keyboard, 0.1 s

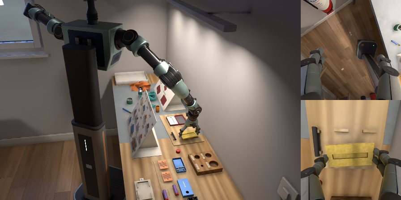R 275 1014 1352, -4 98 18, 95 -2 30, 107, tips 0 -64 146, 12 60 147, -12 60 147. L -571 687 1894, 0 100 0, 93 0 -36, 126, tips 0 75 145, 12 -74 147, -12 -74 147. Base. Camera 1061, 1 49 87, 100 -1 0

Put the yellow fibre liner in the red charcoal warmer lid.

R> a1 w10 q4 l1 x15
